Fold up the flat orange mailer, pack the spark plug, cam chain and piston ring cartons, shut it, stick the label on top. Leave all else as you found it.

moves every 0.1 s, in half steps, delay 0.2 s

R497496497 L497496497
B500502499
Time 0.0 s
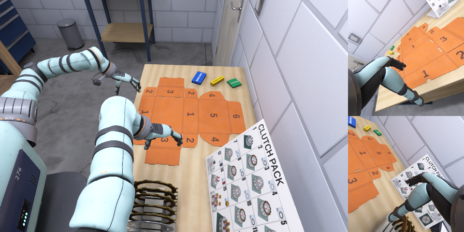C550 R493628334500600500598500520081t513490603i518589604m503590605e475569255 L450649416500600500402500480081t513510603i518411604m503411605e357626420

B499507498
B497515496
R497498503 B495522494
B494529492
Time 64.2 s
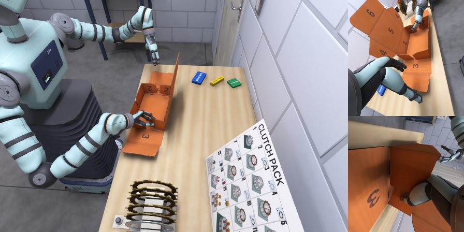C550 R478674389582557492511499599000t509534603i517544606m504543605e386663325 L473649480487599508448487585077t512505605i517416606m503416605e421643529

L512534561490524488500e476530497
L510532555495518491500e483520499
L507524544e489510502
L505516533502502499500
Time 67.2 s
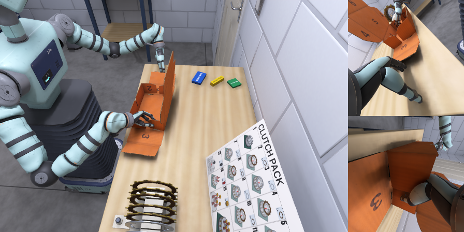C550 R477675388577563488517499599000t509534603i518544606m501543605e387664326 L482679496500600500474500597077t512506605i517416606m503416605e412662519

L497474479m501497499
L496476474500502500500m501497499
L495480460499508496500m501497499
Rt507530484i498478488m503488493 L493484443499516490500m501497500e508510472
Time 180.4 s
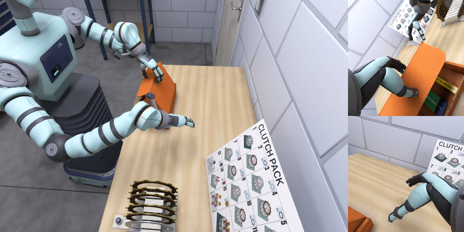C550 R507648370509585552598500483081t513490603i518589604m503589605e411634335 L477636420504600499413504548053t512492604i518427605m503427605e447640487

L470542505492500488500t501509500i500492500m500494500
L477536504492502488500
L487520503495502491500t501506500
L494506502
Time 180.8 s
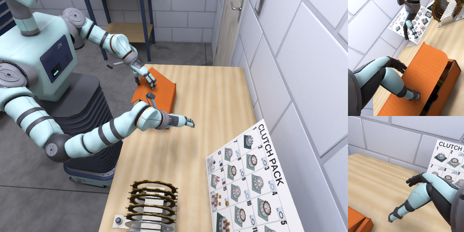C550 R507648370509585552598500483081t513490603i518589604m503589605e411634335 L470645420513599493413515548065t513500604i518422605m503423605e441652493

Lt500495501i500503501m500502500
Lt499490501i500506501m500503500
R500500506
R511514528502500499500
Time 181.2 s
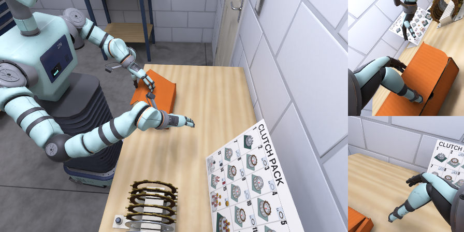C550 R507648370509585552598500483081t513490603i518589604m503589605e411634336 L469648420517598491414519548074t514506604i518418605m503420605e439654495

R523532551504500499500 Li500505501m500502500
R530544572504500499500 Li500506501m500503500
R530548585504500499500
R523548591506500498500 Li500504500
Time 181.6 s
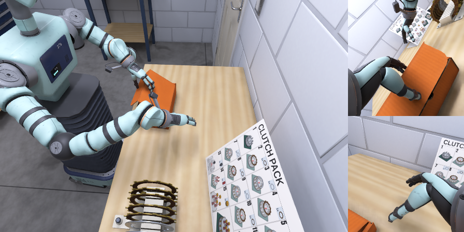C550 R510652376509584554598500483081t513490603i518589604m503589605e413636339 L469648420517598491414519548067t513501605i518419606m503422605e439654495

R514546596506500498500 Lt500495500i500504500m500501500
R504540597504500499500 Lt500496500
R497534592504500499500 Lt500498500i500502500
R491522576506500498500 Lt499499500m500499500
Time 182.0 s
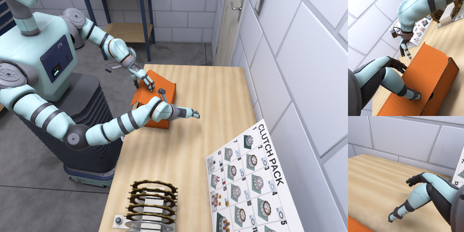C550 R516663395510581557599500483081t513490603i518589604m503589605e418641352 L469648420517598491414519548065t513500605i518421606m503424605e439654495

R487512556506500498500 Lt499500500i500501500
R489504528
R495498507 Lt499500500i500501500
Lt499500500
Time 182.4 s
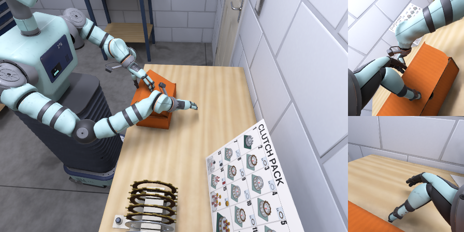C550 R515669412510579560599500483081t513490603i518589604m503589605e419645360 L469648421517598491414519548066t514500605i518420605m503423605e439654495

Li500501500
Lt499500500
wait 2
R497494500 Lt499500500
hold
R497496500
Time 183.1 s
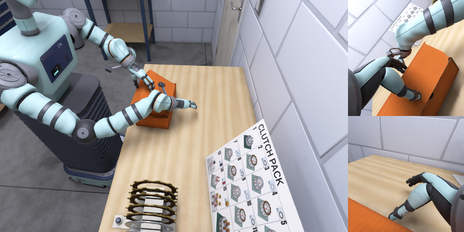C550 R514669413510579561599500483081t513490603i518589604m503589605e419646360 L469648421516598491414519548067t513501605i518420605m503423605e439654495

hold
Lt499500500
L498502504495500494500t499497501i500504501m500501500
L498508504491500484500t499494501i500505501m500502500
L500510506488500476500t499493501
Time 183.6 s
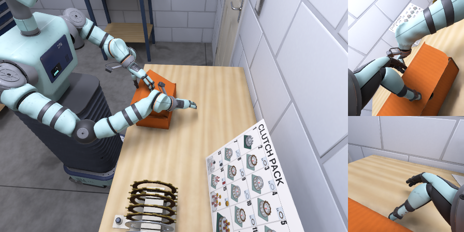C550 R514669413510579561599500483081t513490603i518589604m503589605e419646360 L469648420517598490414519548067t513501605i518420605m503423605e439654495

L504508505486500475500t499493500
L507506505486500475500
L507506505487500479500i500502500m500501500
Rt500499500 L505506503489500481500t499495500i500502500m500502500
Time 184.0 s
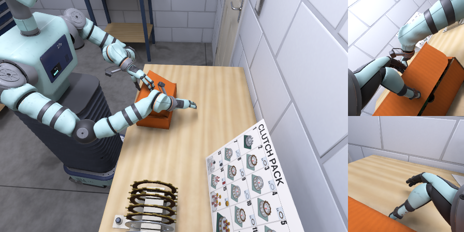C550 R514669413510579561599500483081t513490603i518589604m503589605e419646360 L470650421533593482419537545060t514498605i518425606m503425605e437658502

L503508503490500479500i500503500m500503500
Rt500498499 L498512504490500482500t499495500
L495518504491500484500t499495500i500502500m500502500
Rt500497499 L493520504494500487500
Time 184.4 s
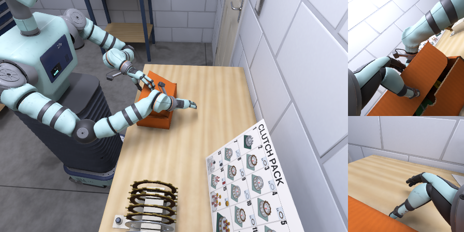C550 R514669413510579561599500483081t513491604i518589604m503589605e419646360 L471652422546585475425552541055t514495605i518427606m503427605e434659509

L489520502497502497500
Rt501496499 L489516499504502507500t499495500i500503500m500503500
L490508495513500521500
Rt501496498 L489504493518500530500t500498500i500503500m500501500
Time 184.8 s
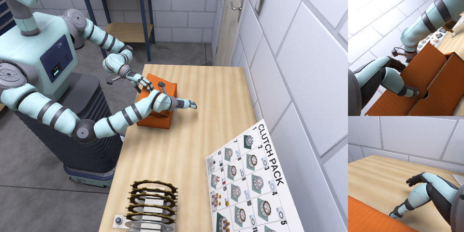C550 R514669413510579561599500483081t513491604i518589604m503589605e419646360 L469656422549582472428557540053t514493605i517427606m503428605e431662513

Rt501495498 L487506498517500533500t500501500i500499500m500499500
L487508500517500533500i500499500e509498461
L489508502519500531500t500503500i500498500m500498500
L491508502519500531500t500501500i500501500m500501500
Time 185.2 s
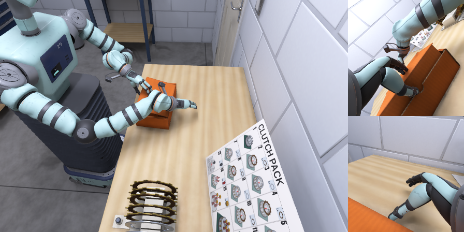C550 R514669413510579561599500483081t513489603i518589604m503589605e419646360 L467659422530594482418535545051t514492605i517428606m503428605e431663506

Rt500499500 L494510502517500533500t500501500i501500500m500501500
L496510501516500528500t500507500i500494500m500495500
Rt499500500 L497510500511500519500i500493500m500492500
R500490494t499501500 L499508498506500510500t500507500m500491500
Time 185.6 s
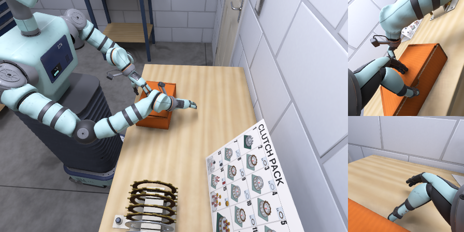C550 R514669413510579561599500483081t513487602i518589604m503589605e419646360 L465662423507600496413508549054t514493605i518427606m503426605e432662497

R508478485t500502500
R511466467 L498492504t499502499m501492500
R505454451 L498470510i500500499
R492448441 L493444514m500498500e522476495
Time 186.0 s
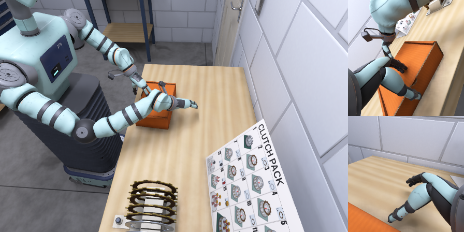C550 R515666410510579561599500483081t513489603i518589604m503589605e420644359 L464662423501600500413501549068t513501605i517420606m503421605e433662494

R475446437t500500501 L487424519m500503500e549442514
R467450436 L487432519m500504500e555432527
R468454441 L493464511e528460518
R475466456
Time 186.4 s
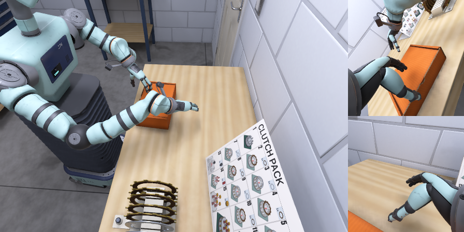C550 R513656397511579561599500483081t513489603i518589604m503589605e418641351 L463650426501600500413501549070t513501604i517421605m504418605e438655494

R489482481 L498498501
hold
hold
hold
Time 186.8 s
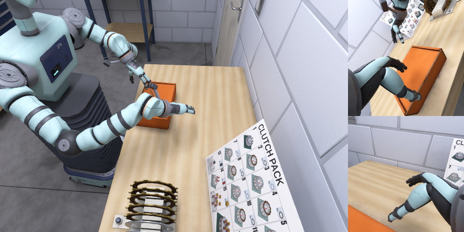C550 R509650389511579561599500483081t513490603i518589604m503589605e414639343 L463648427500600500413500549069t513501604i517421605m504420605e442650497

hold
hold
L494494502
L493494504
hold
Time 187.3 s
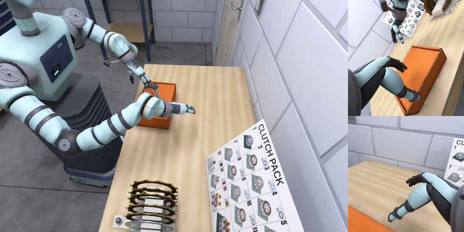C550 R509650389510579561599500483081t513490603i518589604m503589605e414639343 L463648427500600500413500549069t513501604i517421605m504420605e442650497

L496496501
hold
hold
hold
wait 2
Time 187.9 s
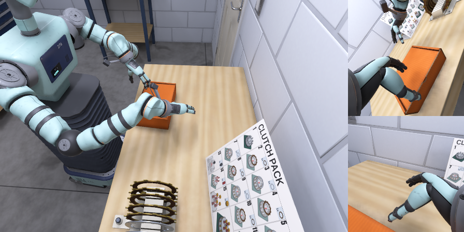C550 R509650389510579561599500483081t513490603i518589604m503589605e414639343 L462648427500600500413500549069t513501604i517421605m504420605e442650497

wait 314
R482486489491496492500t499507501i500494501m500497500 L504498523e504494526
R464474473480492486500t499513501i500488501m500492500 L513498546e506490556
R444466459477490483500t500515501i500485501m500488500 L521498571e495500568
R430464446477490483500t500512500i500487500m500488500 L527498587e482514571
R425464440477490483500t500512500i500488500m500488500 L528498594e473520570
